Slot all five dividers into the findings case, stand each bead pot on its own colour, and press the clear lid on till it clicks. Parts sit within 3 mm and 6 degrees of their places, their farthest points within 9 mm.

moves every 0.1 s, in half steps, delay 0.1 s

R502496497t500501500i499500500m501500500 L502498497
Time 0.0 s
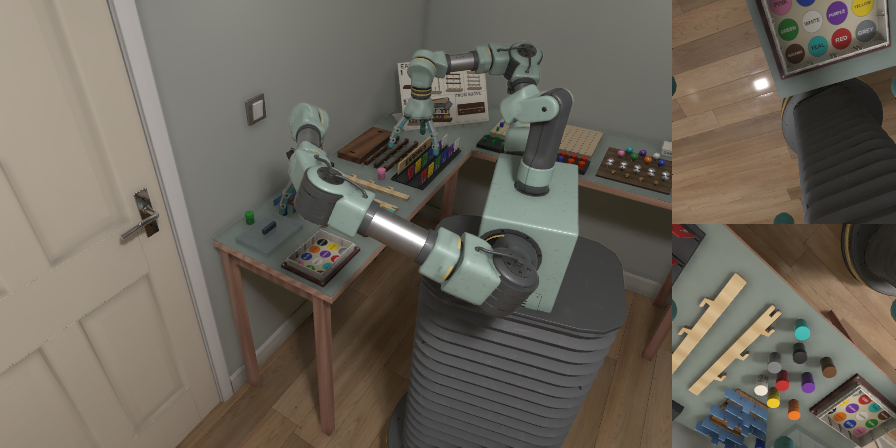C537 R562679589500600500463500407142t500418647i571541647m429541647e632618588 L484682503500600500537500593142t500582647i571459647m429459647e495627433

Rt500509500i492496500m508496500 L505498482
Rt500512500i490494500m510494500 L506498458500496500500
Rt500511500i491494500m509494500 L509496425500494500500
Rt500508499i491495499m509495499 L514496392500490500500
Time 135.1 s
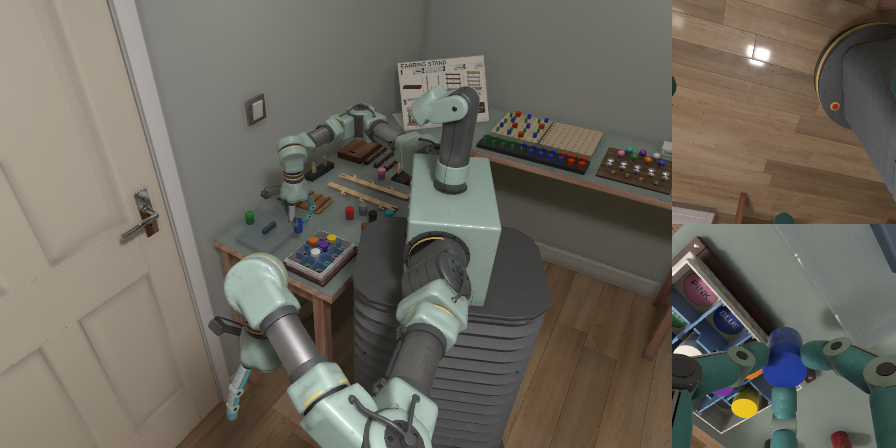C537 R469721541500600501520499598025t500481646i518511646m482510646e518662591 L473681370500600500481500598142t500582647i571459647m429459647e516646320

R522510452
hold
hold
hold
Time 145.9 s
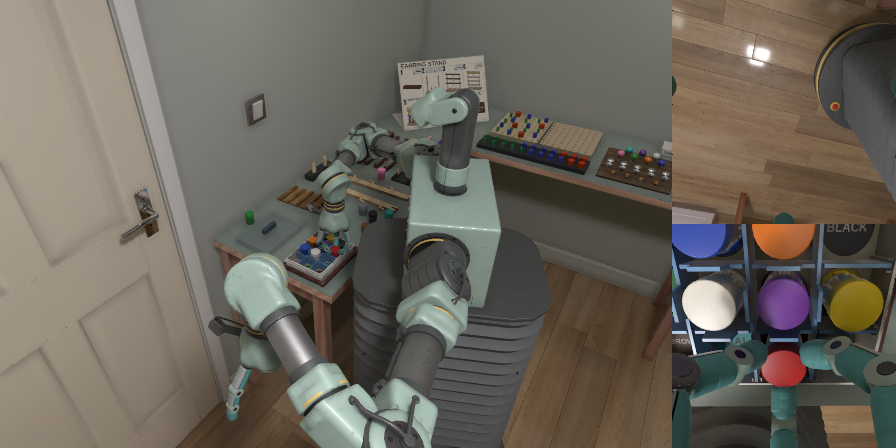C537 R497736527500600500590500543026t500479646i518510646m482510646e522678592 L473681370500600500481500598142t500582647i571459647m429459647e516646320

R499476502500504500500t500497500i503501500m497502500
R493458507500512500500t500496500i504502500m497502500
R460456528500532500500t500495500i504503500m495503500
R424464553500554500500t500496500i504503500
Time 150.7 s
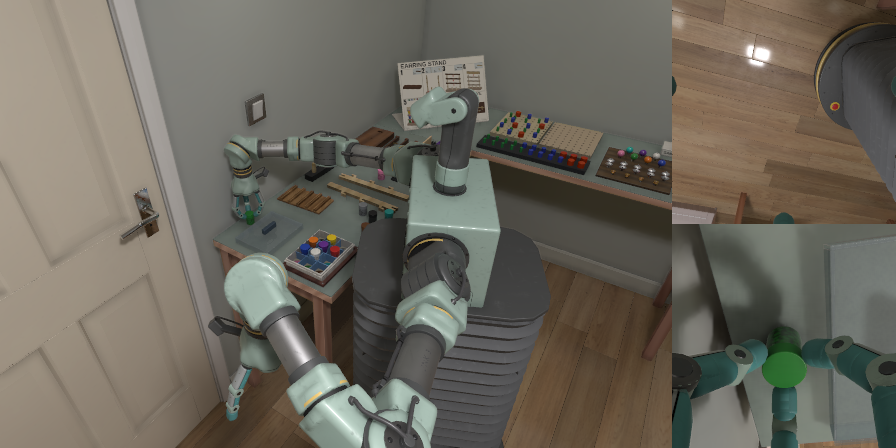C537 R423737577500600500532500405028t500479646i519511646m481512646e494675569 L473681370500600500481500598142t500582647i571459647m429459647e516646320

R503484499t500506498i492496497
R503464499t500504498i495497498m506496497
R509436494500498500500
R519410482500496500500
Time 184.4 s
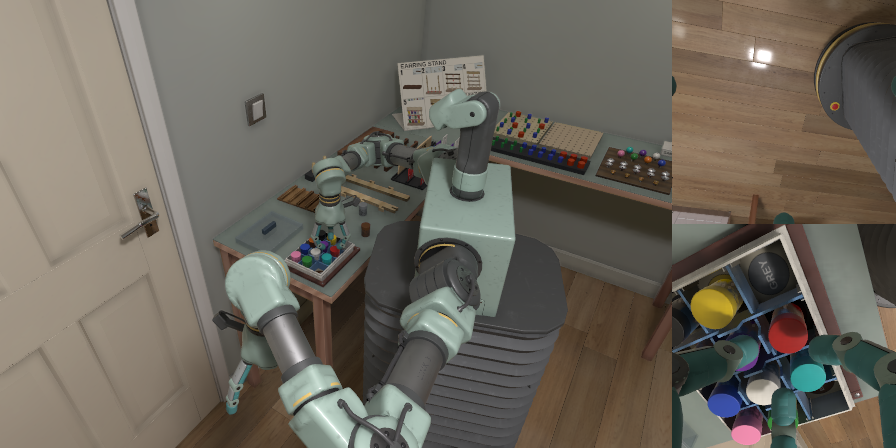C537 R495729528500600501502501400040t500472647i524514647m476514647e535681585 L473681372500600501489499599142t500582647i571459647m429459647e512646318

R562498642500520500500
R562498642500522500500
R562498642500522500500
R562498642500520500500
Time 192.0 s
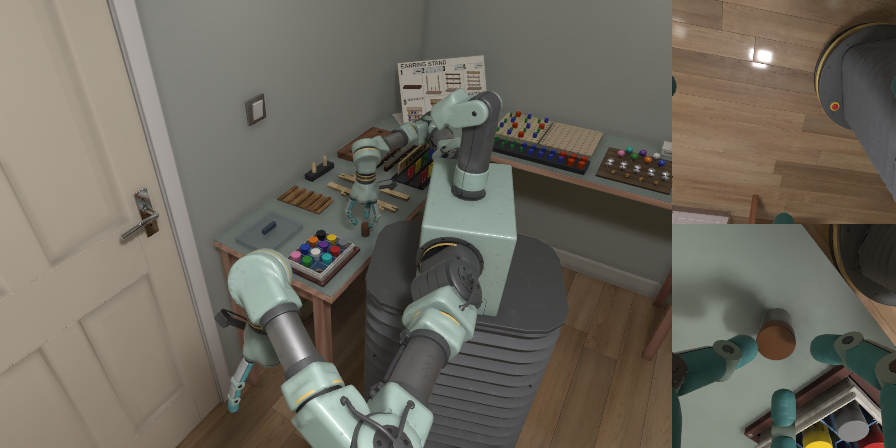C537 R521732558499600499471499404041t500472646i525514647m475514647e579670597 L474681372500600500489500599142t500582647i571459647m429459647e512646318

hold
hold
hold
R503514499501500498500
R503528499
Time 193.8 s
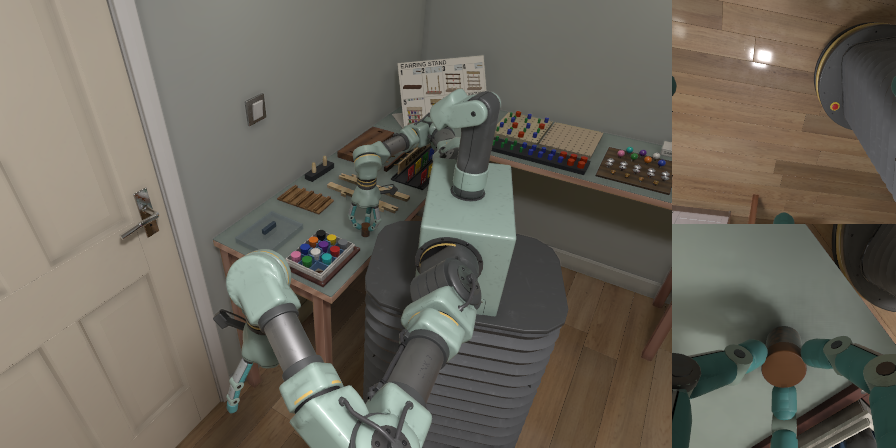C537 R521737558500600500472500404027t500479647i519511647m481511647e580671597 L474681372500600500489500599142t500582647i571459647m429459647e512646318

Rt500505497i492495496m508495496
Rt500508496i488493494m512493494
R503494499
R503474499
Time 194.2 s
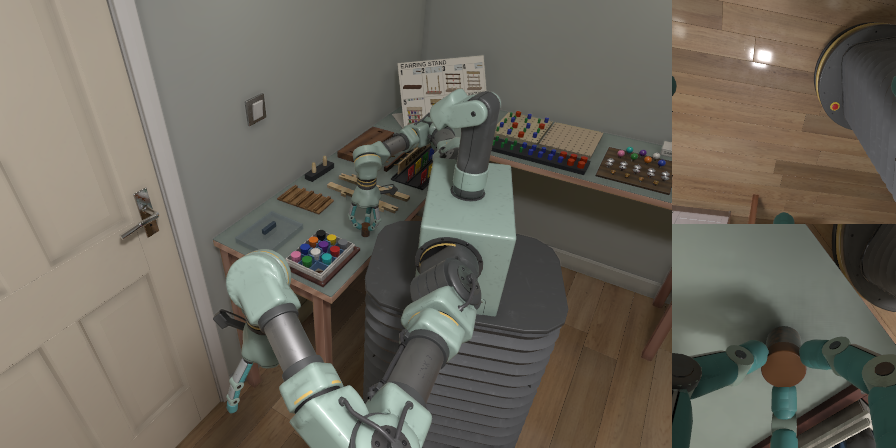C537 R521737558500600500472500404025t500480646i518510646m482510646e580671597 L474681372500600500489500599142t500582647i571459647m429459647e512646318

R499448497500496500500i490494495m510494495
R489422483500488500500
R474408463500480500500
R451426429500472500500
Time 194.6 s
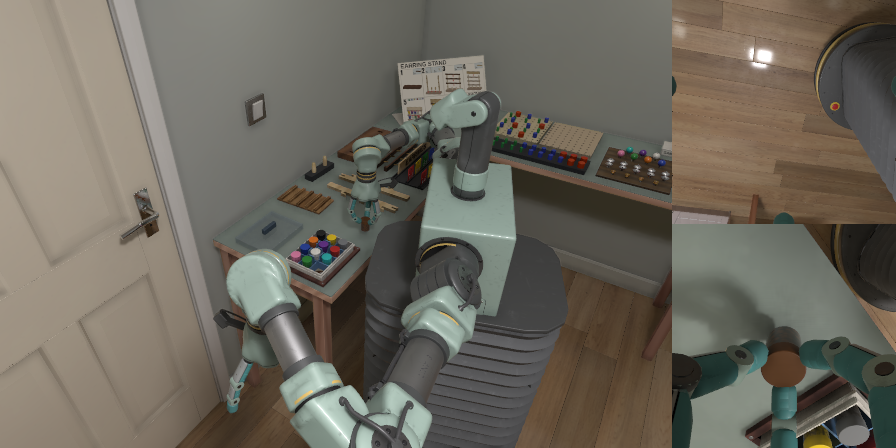C537 R520727556500600500476500403025t500480646i518510646m483510646e577670597 L474681372500600500489500599142t500582647i571459647m429459647e512646318

R428456402500470500500
R414482380500468500500
R406492373500468500500
R406496370500468500500
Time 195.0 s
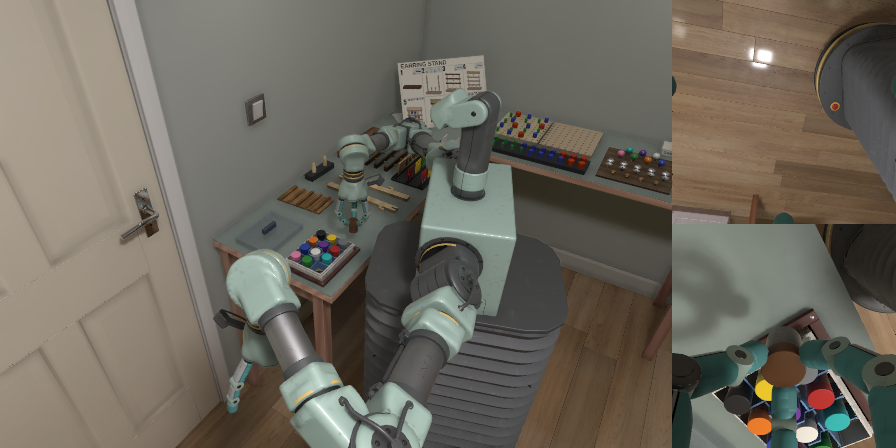C537 R507722539500600500494500400025t500480646i518510646m483510646e550677592 L473681372500600500489500599142t500582647i571459647m429459647e512646318

R409496370500470500500
R412496372500470500500e342498412
R416498380500472500500e361486410
R430504403499476502500e397486427
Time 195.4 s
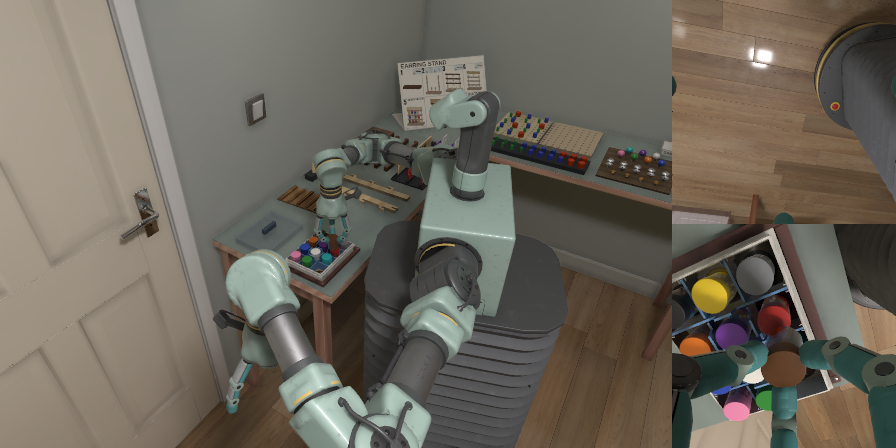C537 R492721518501600500511500401025t500480646i518510646m483510646e523679578 L473681372500600500489500599142t500582647i571459647m429459647e512646318

R451512429499482502500e431498442
R473512461
hold
hold
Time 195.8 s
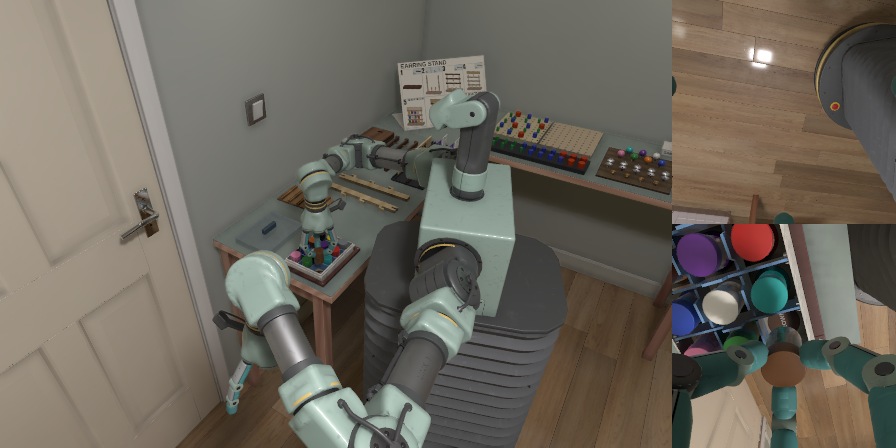C537 R485723509501600500518500402025t500480646i518510646m483510646e515678571 L473681372500600500489500599142t500582647i571459647m429459647e512646318

hold
hold
hold
R503516499502500501500
R503536499503500502500
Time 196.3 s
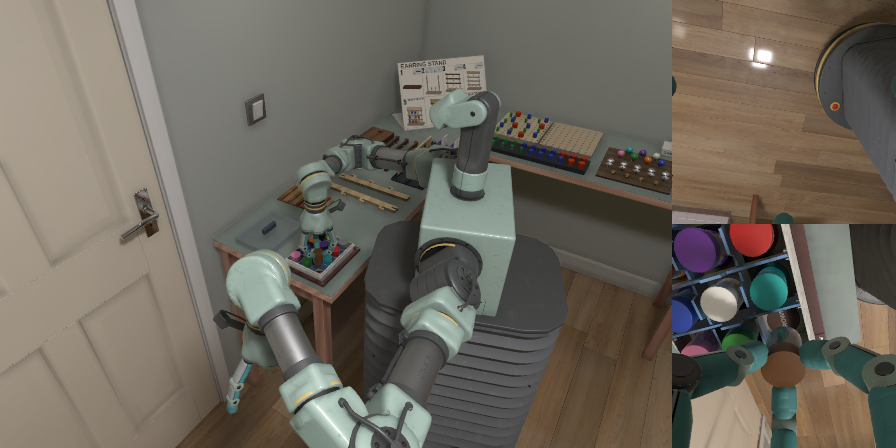C537 R485723509500600500518500402025t500480646i518510646m483510646e515678571 L474681372500600500489500599142t500582647i571459647m429459647e512646318

R504554501
R503560502
R503550502
R502536501
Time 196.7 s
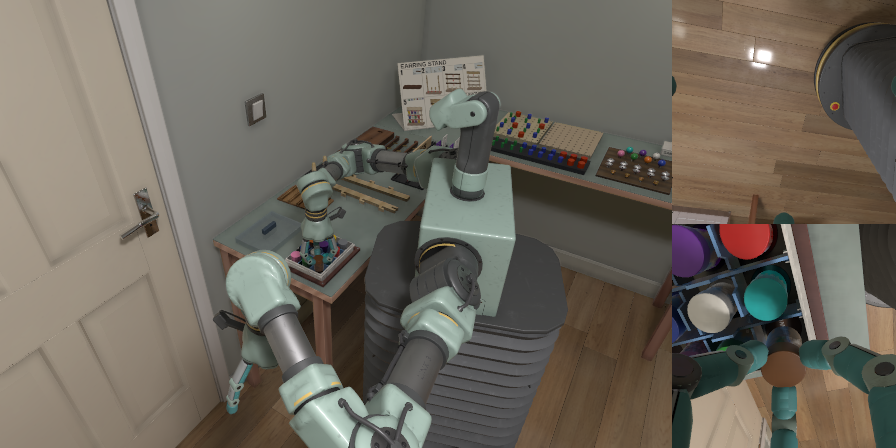C537 R485732509500600501518501402025t500480646i518510646m483510646e516684570 L474681372500600500489500599142t500582647i571459647m429459647e512646318

hold
hold
hold
hold
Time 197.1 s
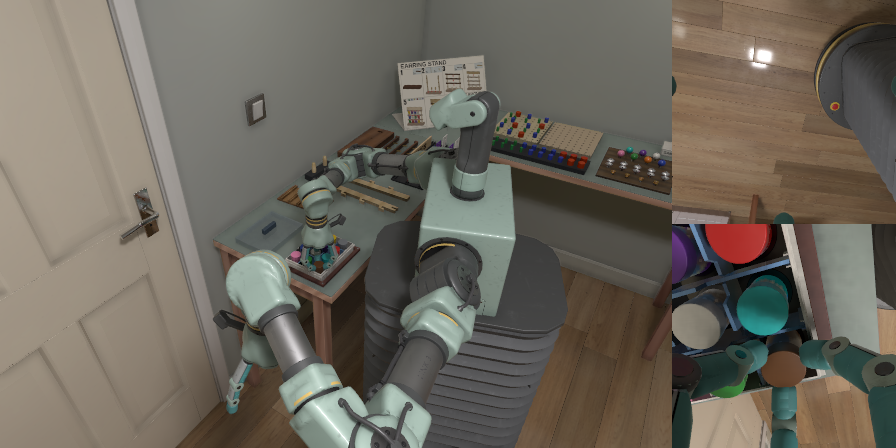C537 R485736509500600501518502402025t500480646i518510646m483510646e517686570 L474681372500600500489500599142t500582647i571459647m429459647e512646318

Rt500506497i492496496m507495496
Rt500502499i497499499m503498499
R502496501t500499500i501500500m499500500
R502492501t500498500i502501500m498501500
R501474503500498500500t500497500i503501500m497502500
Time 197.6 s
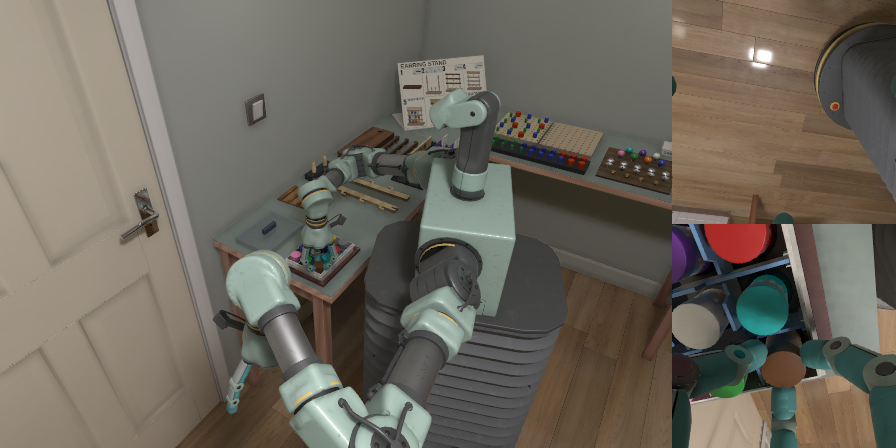C537 R485736509500600501518501402027t500478646i518510646m482510647e517686570 L474681372500600500489500599142t500582647i571459647m429459647e512646318

R496458509500492500500t500496500i504502500m497502500
R470456538502480501500t500494500i505503500m495503500
R444466571502466501500
R420480598504456501500
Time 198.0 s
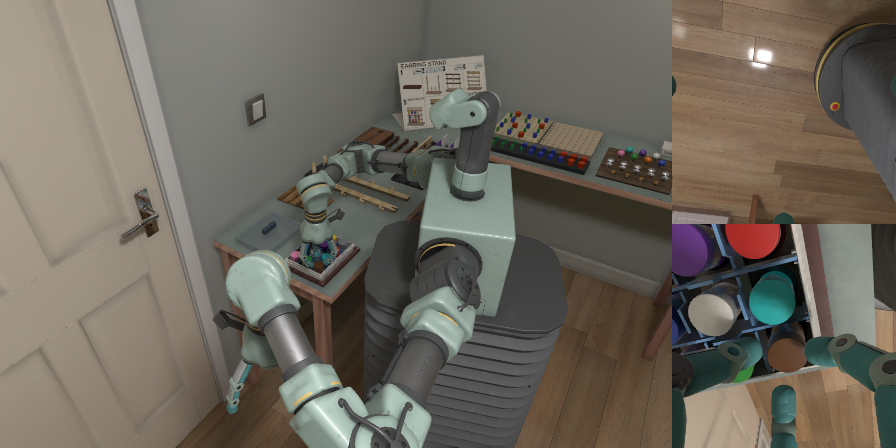C537 R482730512499600502524502403037t500473647i523513646m477513646e516680572 L474681372500600501489500599142t500582647i571459647m429459647e512646318

R409490612503450502500
R404496616503448502500i501501500
R401498617503446502500
R403498618505446503500
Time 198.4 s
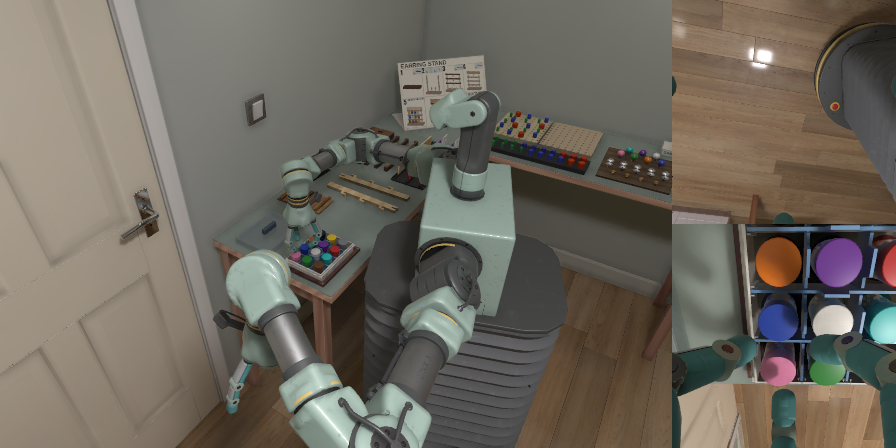C537 R467729529499600503550503413041t500471646i525514646m475514646e519672576 L473681372500600500489500599142t500582647i571459647m429459647e512646318

R403498618504446505500
R406500613504448505500
R413502606504452505500
R433510583504462505500
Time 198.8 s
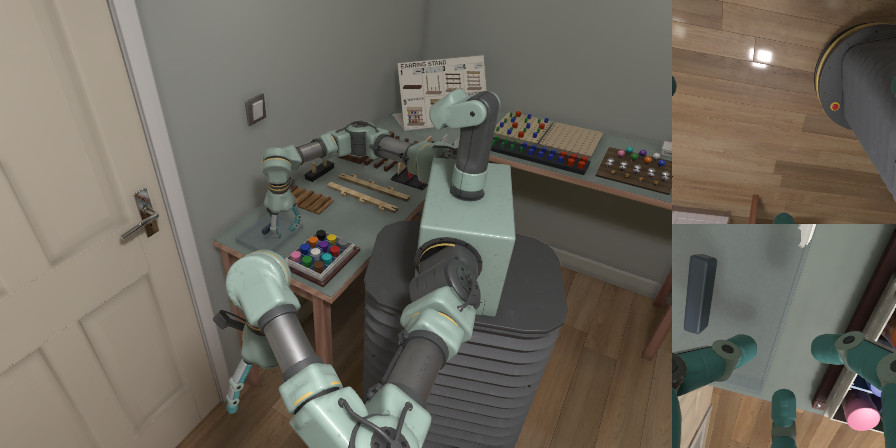C537 R453729546496600504570505429042t500471646i525514646m475514646e518669576 L474681372500600500489500599142t500582647i571459647m429459647e512646318

R455518557502472504500
R477518531
R491510513
hold
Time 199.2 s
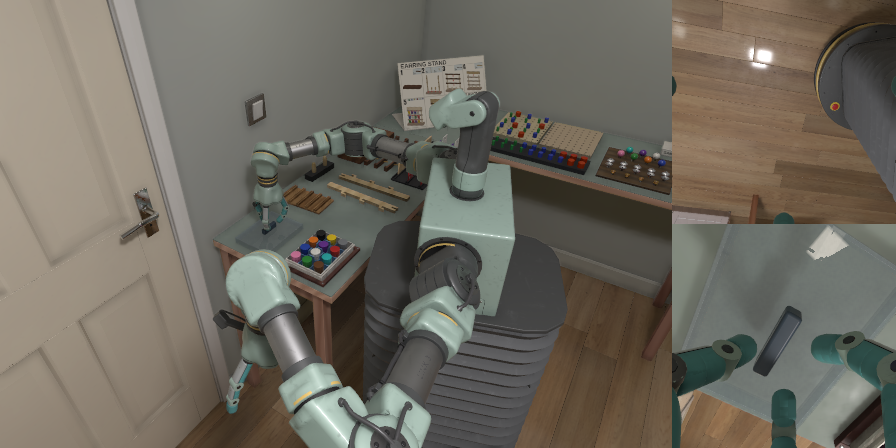C537 R444732557494600504582507443042t500471646i525514646m475514646e515668574 L473681372500600500489500599142t500582647i571459647m429459647e512646318

hold
hold
R503514499
R503528499
R503534499
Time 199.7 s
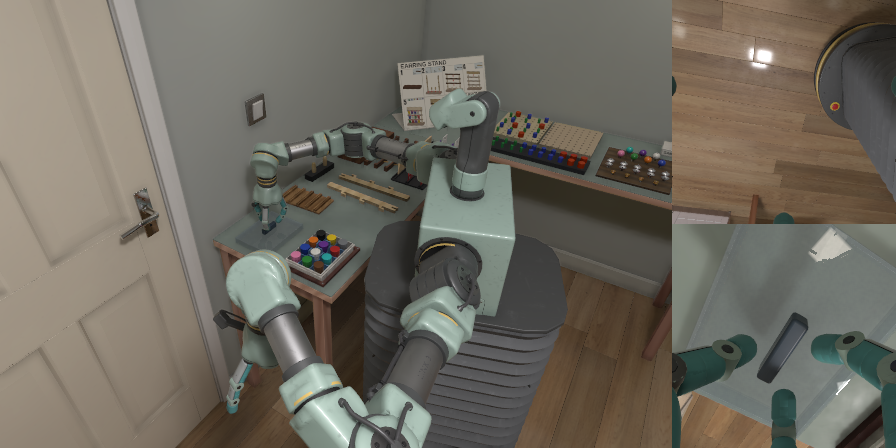C537 R443732557494600504582508444042t500471646i525514646m475514646e515669574 L474681372500600500489500599142t500582647i571459647m429459647e512646318

R502528501
hold
hold
R503500499
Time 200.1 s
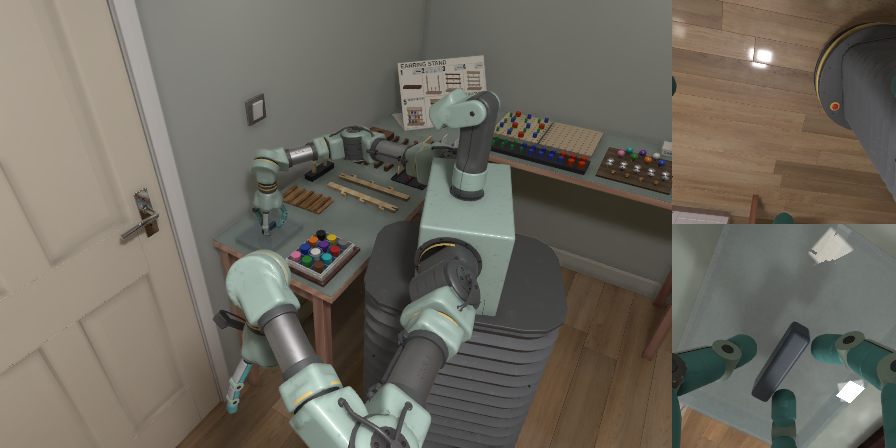C537 R443738557494600504582508444042t500471646i525514646m475514646e515672573 L473681372500600500489500599142t500582647i571459647m429459647e512646318

hold
hold
Rt500508500i493496500m507496500
Rt500512500i490494500m510494500
Rt500512500i490494500m510494500
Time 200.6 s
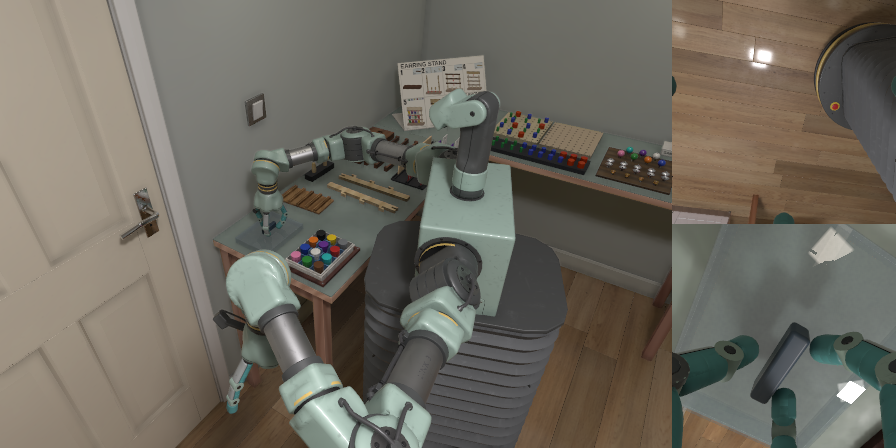C537 R443738557494600504582508444031t500477647i521512647m480512647e515672573 L474681372500600500489500599142t500582647i571459647m429459647e512646318

Rt500506500i495497500m505497500
Rt500504499i495497498m506497498
Rt500506496i491495495m509495495
Rt500508496i489494494m511493494
Rt500508496
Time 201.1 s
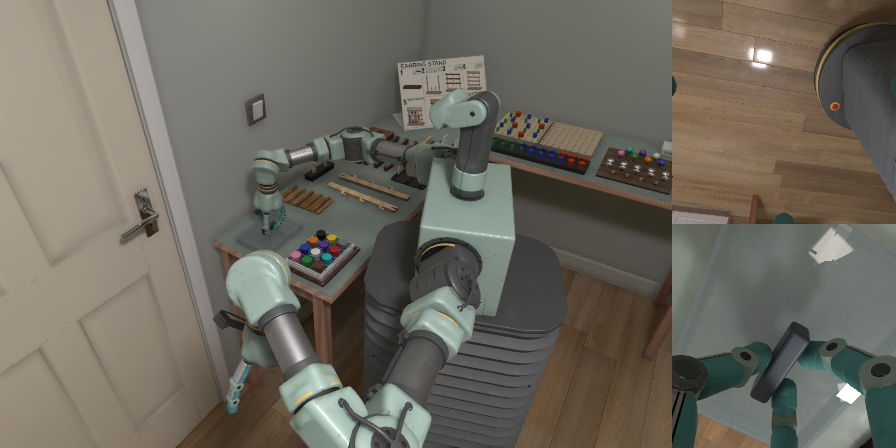C537 R443738557494600504582508444019t500483646i515509646m485509646e515672573 L474681372500600500489500599142t500582647i571459647m429459647e512646318

R503486502t500509497i492494496
R503468502t500508497i491494496m510494495
R503440499
R504412498m509494495
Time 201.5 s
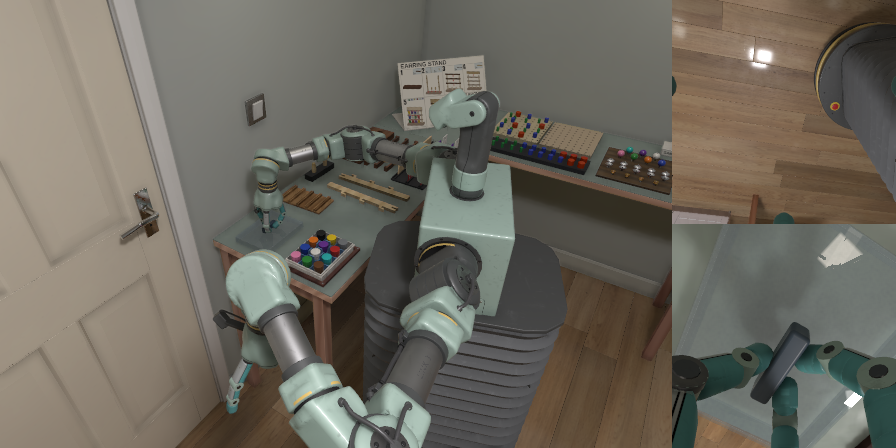C537 R443735557494600504582508444016t500483646i513508646m487509646e515670574 L473681372500600500489500599142t500582647i571459647m429459647e512646318

R522406486
R553424468
R580454448500500500500
R597478437
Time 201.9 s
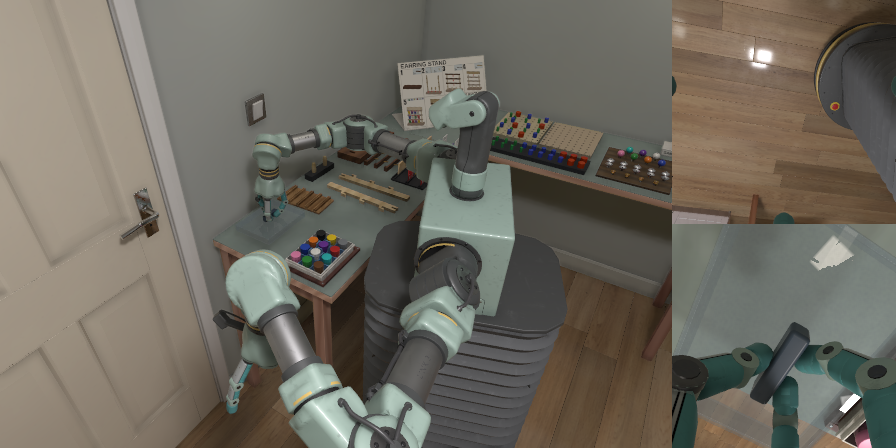C537 R447723554493600504582508444016t500483646i513509646m487509645e517664576 L473681372500600500489500599142t500582647i571459647m429459647e512646318

R603490431
R606496431500500500500e533518522
R605498428e532516521
R605498428500500500500e525516517
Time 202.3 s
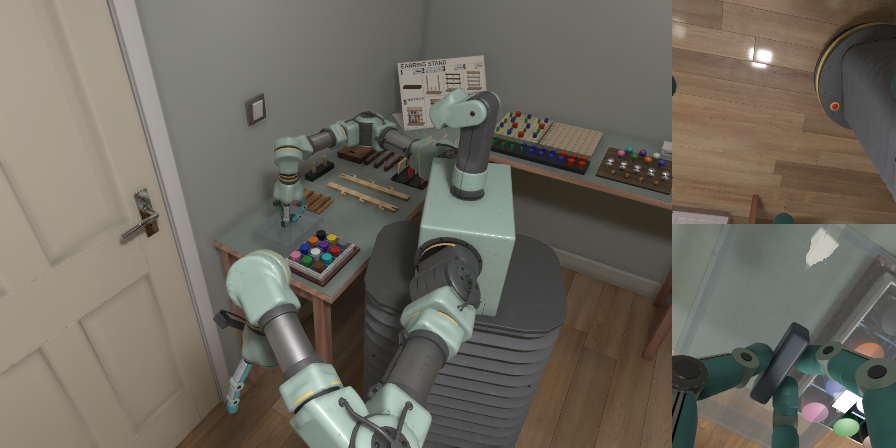C537 R463721543493600505582509444016t500483646i513509646m487509645e524664581 L474681372500600500489500599142t500582647i571459647m429459647e512646318

R603498431
R601500435
R587506445
R564514458
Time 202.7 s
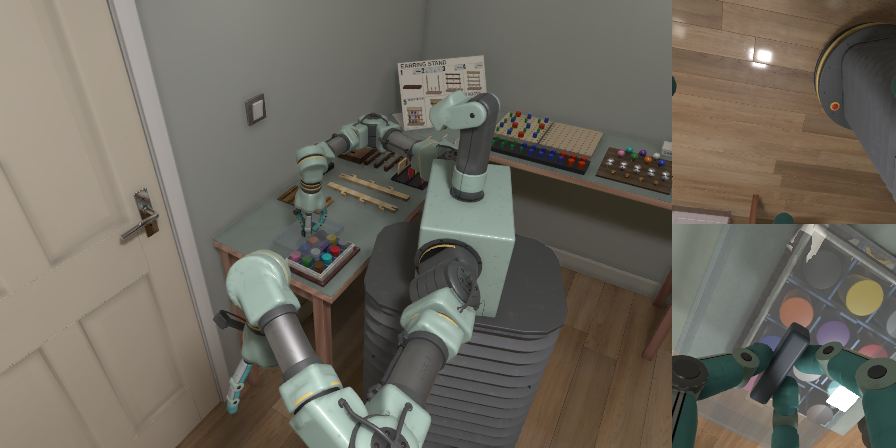C537 R480722532492600505582509444016t500483646i513509646m487509645e528666584 L474681372500600500489500599142t500582647i571459647m429459647e512646318

R538516475
R520512487
hold
hold
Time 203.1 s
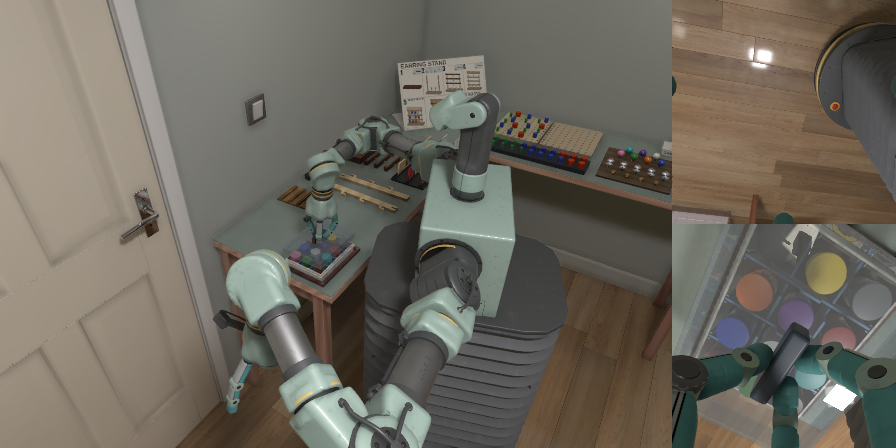C537 R486724528493600505582509444016t500483646i513509646m487509645e528669584 L473681372500600500489500599142t500582647i571459647m429459647e512646318

hold
hold
R502502501502500501500
R500510500505500503500
R501518498
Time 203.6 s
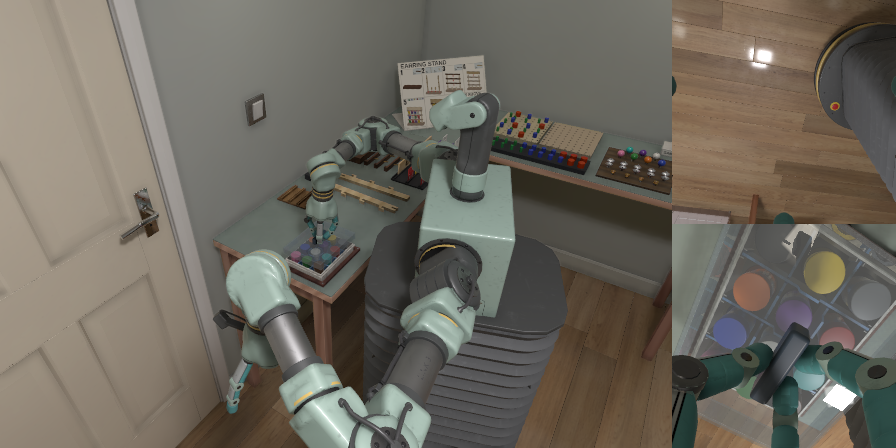C537 R486725527493600505582509444016t500483646i513509646m487509645e528669584 L474681372500600500489500599142t500582647i571459647m429459647e512646318

R503522499
R503520499
R503516502
R502512501
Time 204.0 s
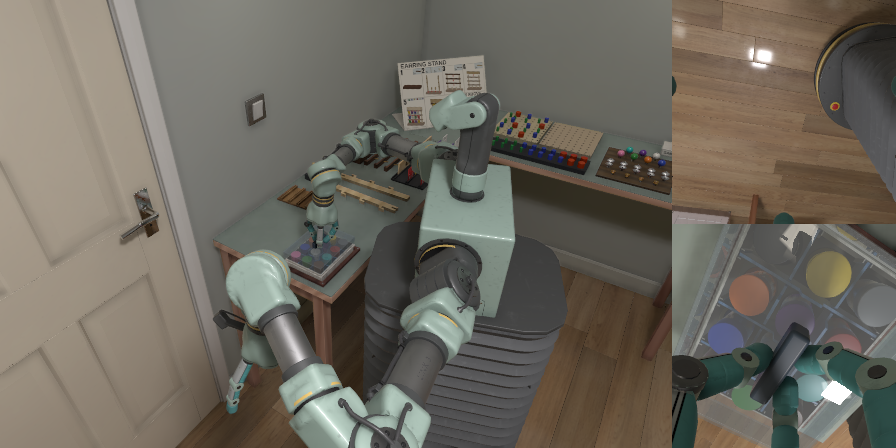C537 R486729527492599507582511444016t500483646i513509646m487509645e528671583 L474681372500600500489500599142t500582647i571459647m429459647e512646318

R502510501
R502510501
R502510501
hold
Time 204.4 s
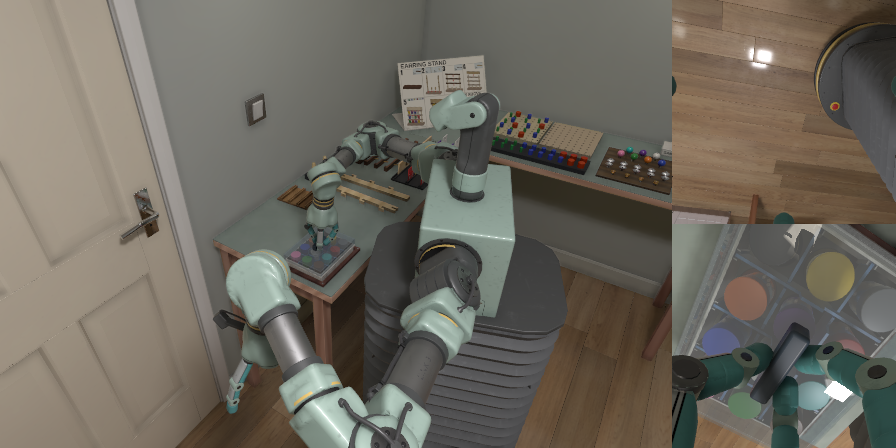C537 R486731527492599507582511444016t500483646i513509646m487509645e528673583 L474681372500600500489500599142t500582647i571459647m429459647e512646318

hold
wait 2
R502506501
R502510501
R503514499
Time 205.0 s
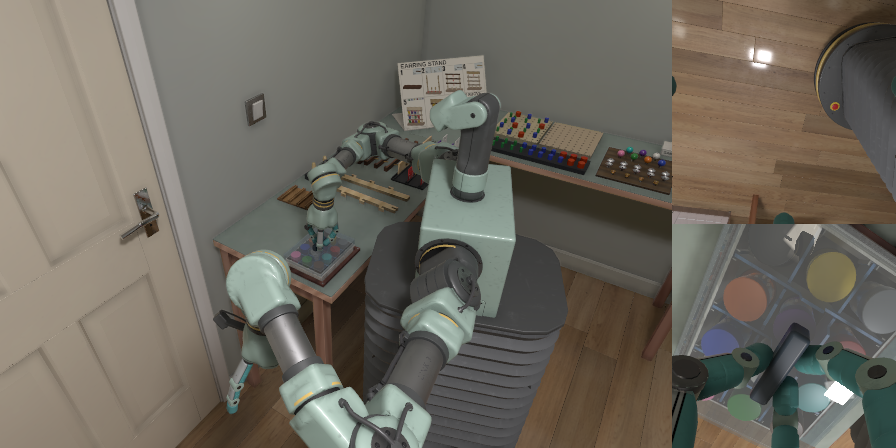C537 R486731527492599507582511444016t500483646i513508645m488509645e528673583 L474681372500600500489500599142t500582647i571459647m429459647e512646318

R502516501
R502520501
R502524501
R502528501
